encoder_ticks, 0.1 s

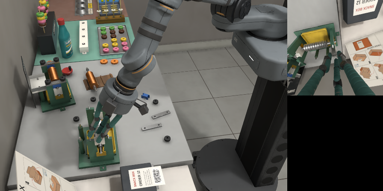R joints 2 -35 55 93 -67 19 55, 698 223 141, 47 1 -88, -46 85 -24, 22. Torso joints 804. Base. Camera 649 866 821, -12 -76 -64, -99 16 0
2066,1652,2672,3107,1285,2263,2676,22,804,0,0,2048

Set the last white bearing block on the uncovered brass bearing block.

2073,1642,2680,3102,1274,2262,2690,20,804,0,0,2048
